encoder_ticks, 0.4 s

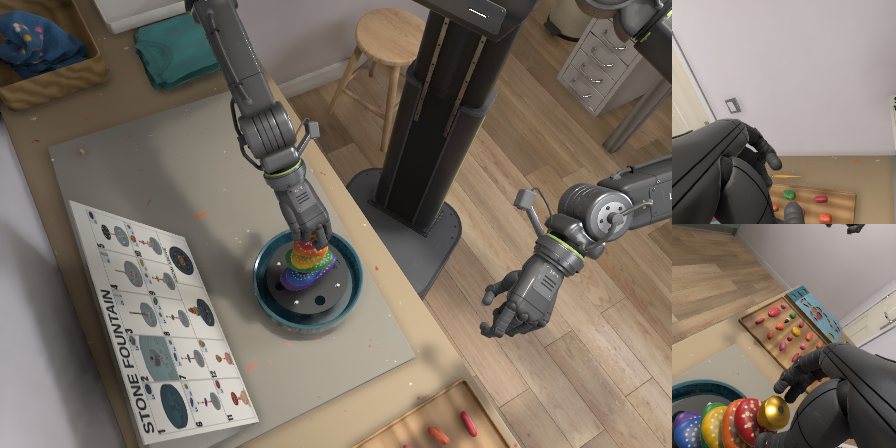R joints 92 23 -119 88 106 -26 -17, 527 6 270, -1 0 -100, 33 94 0, 36, tips 13 15 105, 20 64 105, 5 64 105, -8 34 55, -18 33 50. L joints 44 78 -56 118 29 -36 85, 549 304 379, 40 -34 -85, -91 -25 -33, 20, tips 13 -16 91, 14 -62 91, 5 -37 62, -9 -34 56, -18 -33 50. Torso joints 925. Base. Camera 884 227 1068, -43 -21 -88, -55 83 7
3100,2312,691,3045,3251,1755,1856,36,13,15,105,20,64,105,5,64,105,-8,34,55,-18,33,50,2548,2936,1405,3393,2376,1633,3015,20,13,-16,91,14,-62,91,5,-37,62,-9,-34,56,-18,-33,50,925,0,0,2048

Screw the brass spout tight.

2951,2211,924,2721,3485,1272,1080,27,13,20,105,20,59,105,5,60,105,-8,34,56,-18,33,50,2548,2938,1405,3393,2378,1634,3014,20,14,-16,91,14,-61,91,5,-37,62,-9,-34,56,-18,-33,50,924,0,0,2048
